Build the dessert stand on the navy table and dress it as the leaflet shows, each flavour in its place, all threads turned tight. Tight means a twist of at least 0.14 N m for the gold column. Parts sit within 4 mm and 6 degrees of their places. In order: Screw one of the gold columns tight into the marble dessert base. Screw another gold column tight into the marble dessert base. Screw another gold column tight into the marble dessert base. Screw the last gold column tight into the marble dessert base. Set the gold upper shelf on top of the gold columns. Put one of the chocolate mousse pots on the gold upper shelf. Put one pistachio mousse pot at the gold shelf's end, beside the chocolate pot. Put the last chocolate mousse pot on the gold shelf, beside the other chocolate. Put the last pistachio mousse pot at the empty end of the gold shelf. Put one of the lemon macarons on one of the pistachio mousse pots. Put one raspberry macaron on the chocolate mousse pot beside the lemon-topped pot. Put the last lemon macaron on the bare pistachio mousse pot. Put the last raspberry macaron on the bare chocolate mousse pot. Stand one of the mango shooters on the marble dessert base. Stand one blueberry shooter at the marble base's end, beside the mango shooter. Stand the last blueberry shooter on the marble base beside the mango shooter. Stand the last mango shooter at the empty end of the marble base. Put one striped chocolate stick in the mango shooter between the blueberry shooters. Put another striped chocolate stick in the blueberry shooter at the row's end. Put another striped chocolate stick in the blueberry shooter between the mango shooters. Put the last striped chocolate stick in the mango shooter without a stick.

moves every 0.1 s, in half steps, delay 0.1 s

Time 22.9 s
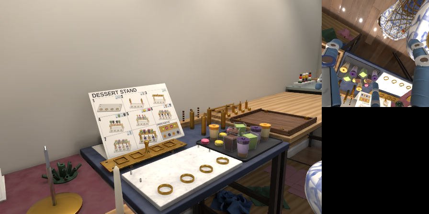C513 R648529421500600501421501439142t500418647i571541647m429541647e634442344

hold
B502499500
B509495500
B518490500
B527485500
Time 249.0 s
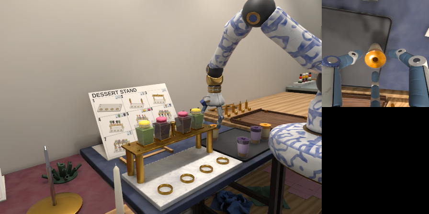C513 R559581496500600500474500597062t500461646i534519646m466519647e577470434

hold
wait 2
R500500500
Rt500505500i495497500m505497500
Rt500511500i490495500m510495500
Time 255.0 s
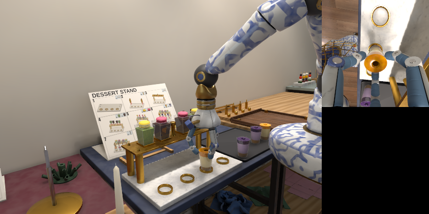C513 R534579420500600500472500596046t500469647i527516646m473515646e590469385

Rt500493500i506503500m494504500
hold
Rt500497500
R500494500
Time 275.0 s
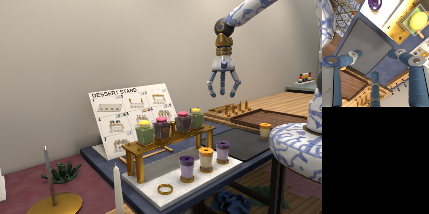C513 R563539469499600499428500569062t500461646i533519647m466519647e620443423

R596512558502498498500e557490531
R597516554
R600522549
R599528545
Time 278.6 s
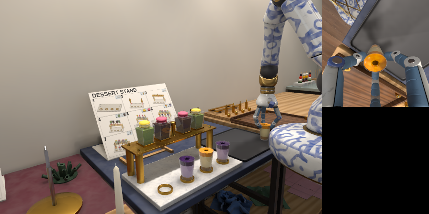C513 R618582493500600501427499568042t500470646i525514646m475515646e608452449

R488438492
R470420475e541464414
R453420459
R437430444e600466432
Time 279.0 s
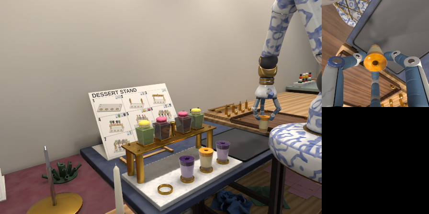C513 R613570490499600501427499568042t500470646i525514646m474515646e613447438

R430442437498500498500e646474484
R425452434e641488522
R421454435e593500524
R416458430500500500500
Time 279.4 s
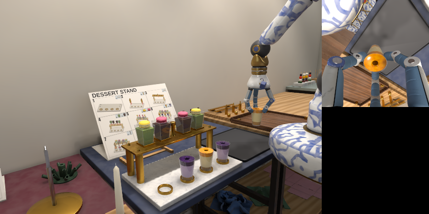C513 R599558477500600501427499568042t500470646i525514646m474515646e639441432

R413462426
R413468426
R411470424
R411474424
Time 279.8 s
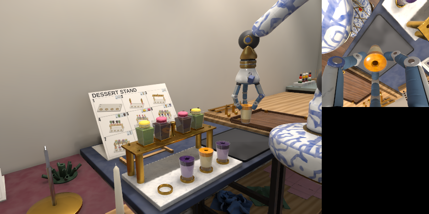C513 R581551462500600502427499568042t500470646i525514646m474515646e641441432

R411476424
R410476422
R410478422
R410482422
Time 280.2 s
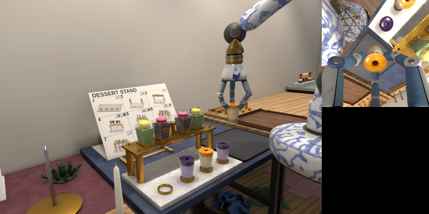C513 R562546446500600501427499568042t500470646i525514646m474515646e631442426

R411484424e437514450
R409486423
R408488421
R409494423
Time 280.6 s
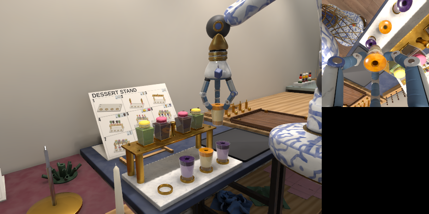C513 R544542430500600501427500568042t500470646i525514646m474515646e617444416

R409498423
R409504423
R410510422e431548451
R411522424
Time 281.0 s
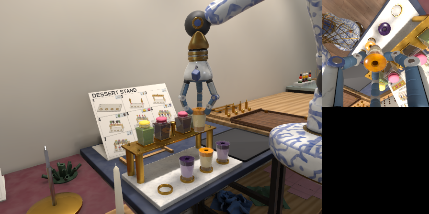C513 R525542414501600501427500568042t500470646i525514646m474515646e603452406

R413532426
R416548431
R424562438
R439582449
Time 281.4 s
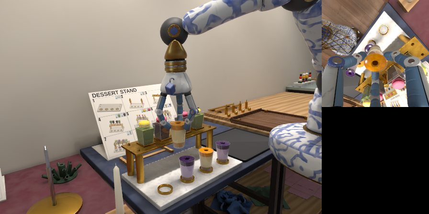C513 R508550399501600501427500568042t500470646i525514646m474515646e588464398

R453596461
R472596475
R487584488
R495554497
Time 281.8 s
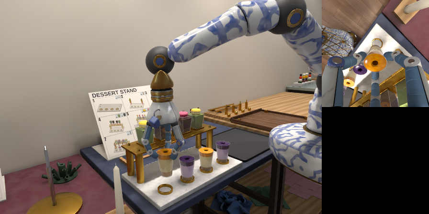C513 R499570392500600501427500568042t500470646i525514646m474515646e576480393

hold
hold
hold
R498512502e498510492
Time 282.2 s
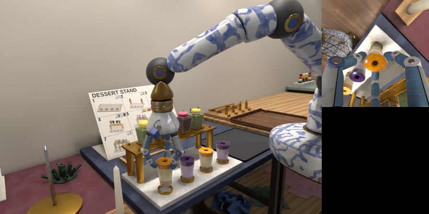C513 R499573392500600500427499568042t500470646i525514646m474515646e575481393

R495522505e493516493
R496524503
R498518500
R500514500
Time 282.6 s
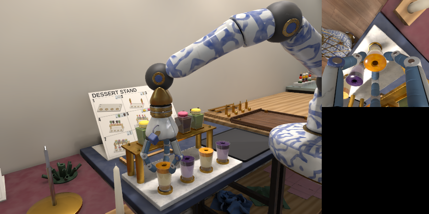C513 R498577392500600500427500568042t500470646i525514646m474515646e574483392

R500510502
R500504502
hold
hold
R500502500t500504499i496498499m505497499
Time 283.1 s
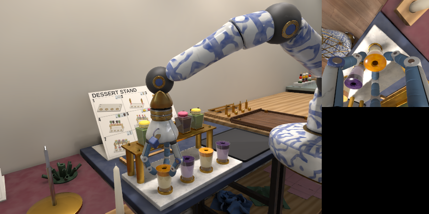C513 R498579392500600500427499568042t500470646i525514646m475515646e573484392

Rt500501500i499500500m501500500
Rt500499500i501500500m499501500
R500502500500498500500t500498500i501501500m498501500
Rt500498500i502501500m498501500
Rt500497500i503502500m498501500
Rt500493500i507504500m494503500
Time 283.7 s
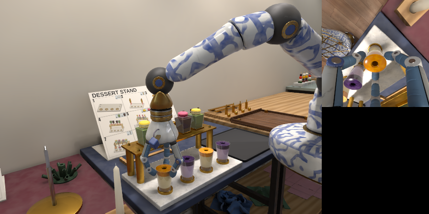C513 R498579392500600500426499567047t500468646i526515646m473516646e573485392

hold
hold
hold
R502468502
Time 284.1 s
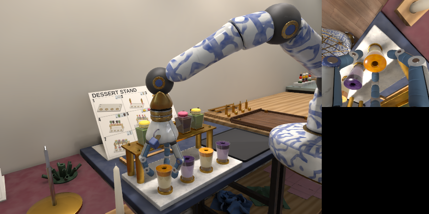C513 R498579392500600500426499567060t500462646i532519646m467519646e573485392

R503436505
R508412517
R512404530
R520404547502500500500
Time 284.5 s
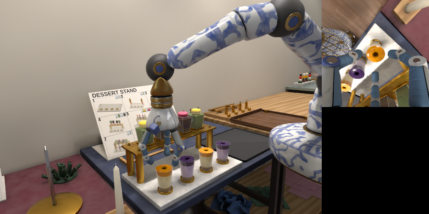C513 R499568394499600500426499567061t500461646i533519646m467519646e576479394

R525410562
R528422574
R531432581502500500500
R533444589e533460530
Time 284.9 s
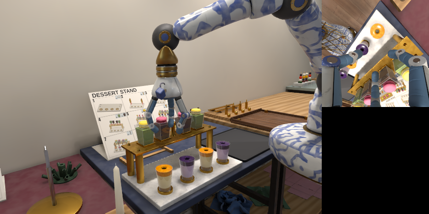C513 R504549406499600501426498567061t500461646i533519646m467519646e583468400

R534450593502500502500e529466531
R532458597
R533462601502500502500
R531468602504500501500
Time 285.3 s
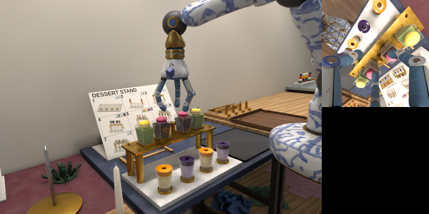C513 R510539425497600502426497567061t500461646i533519646m467519646e590460408

R529472602
R528476605504502501500
R528478608
R526482607502500502500
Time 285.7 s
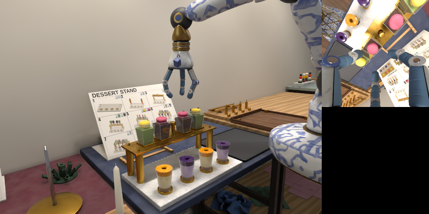C513 R517533447496600504426494567061t500461646i533519646m467519646e594455416

R524484607502500502500
R522488608505500503500e492504532
R522490608
R520492608504500501500
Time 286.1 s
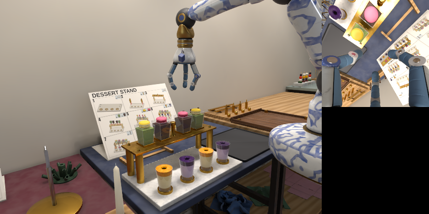C513 R522529470494600506427492567061t500461646i533519646m467519646e594455424

R519492610505502503500
R517496611
R514500609505500503500
R513506612
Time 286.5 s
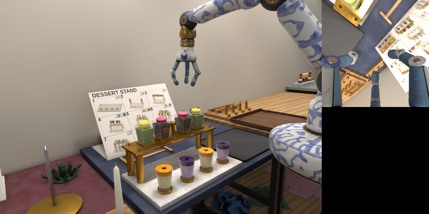C513 R526528493493599508427490568061t500461646i533519646m467519646e590458434

R512508610503500504500
R510514610503500504500
R510520608505500503500
R508528607
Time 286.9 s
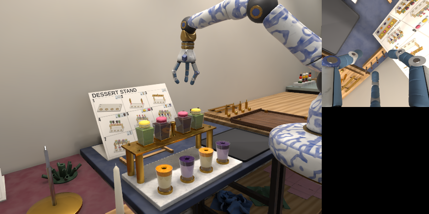C513 R528530516492599510427488567061t500461646i533519646m467519646e586466448

R505536605503500504500
R502548600503500504500
R501558594
R500572582503502504500
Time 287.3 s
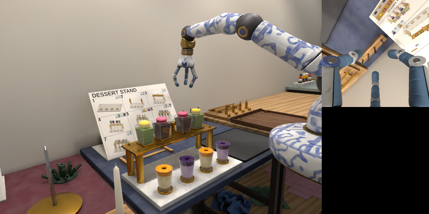C513 R529537538491599511427486567061t500461646i533519646m467519646e583479465

R498584572
R497594556
R496602540502500502500
R496594521
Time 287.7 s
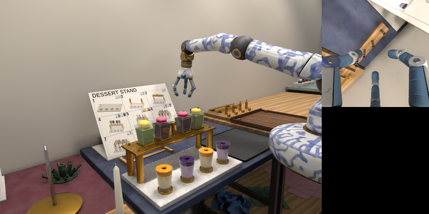C513 R529554553490599512428485568061t500461646i533519646m467519646e584497480

R498578509
R498544502
hold
hold
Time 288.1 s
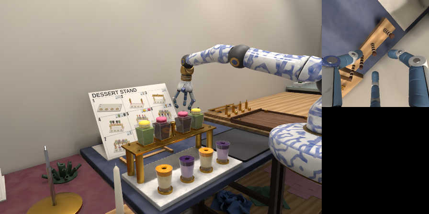C513 R529570556490599512428484567061t500461646i533519646m467519646e583504482

hold
hold
R500500500
R500512500t500505500i496498500m505497500
R500530498t500511500i491495500m510495500
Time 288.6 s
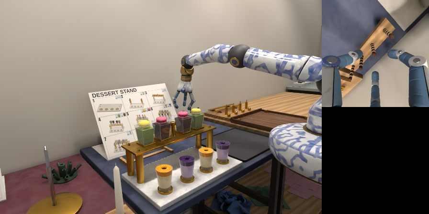C513 R529570556490599513428484567061t500461646i533519646m467519646e582504482

R500540498500498500500t500512500i490494500m510494500
R500536498t500512500i491494500m510494500e489514494
R500524500t500502500i499499500m501499500
Rt500504499i495497499m506497498
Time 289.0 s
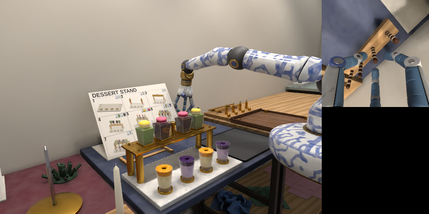C513 R529577556489599512427484567038t500474646i524514646m476514647e581506481

Rt500502500i499500500m502499500
Rt500504500i497498500m504498500
Ri497499501
hold
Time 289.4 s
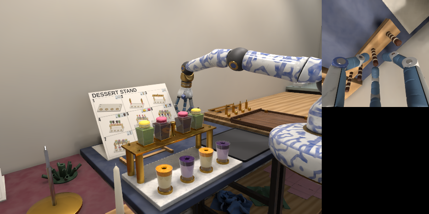C513 R529578556489599513427484567030t500478646i521512646m480511646e581507481

Rt500503499i497498499m503498499
Rt500501500i499499500m500500501
Rt500504500i496497500m503498500
Rt500503501i497498501m503498501
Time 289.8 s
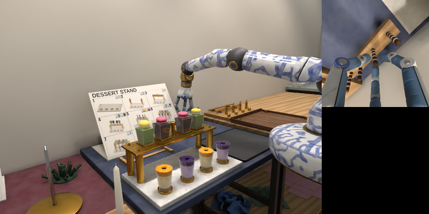C513 R529578556489599513427484567025t500480646i518510646m482510647e581507481

Rt500504500i496498500m504497500
Rt500504500i495498500m504498500
R500500500500498500500t500505500i495497500m505497500
Rt500504500i496497500m505498500
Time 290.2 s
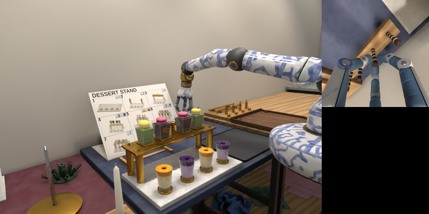C513 R529578556489599513427484567015t500485646i514508647m486508647e581507481

Rt500504500i495497500m505497500
Rt500502499i496498498m504498498
Rt500504498i494497496m506497496
hold
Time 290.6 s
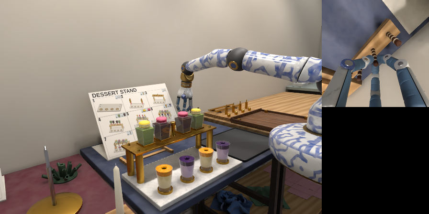C513 R529578556489599513427484566008t500488647i511506647m490506647e581507481

Ri495497497
R500488500m504498498
R500460500
R501434496
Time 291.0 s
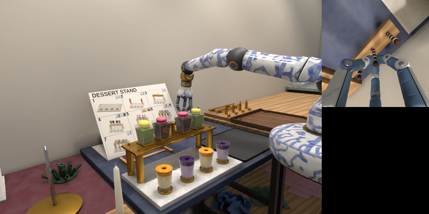C513 R529575556489599513427484566007t500488646i510506646m490506646e581505481

R501416484
R499410465
R502414442
R503422426
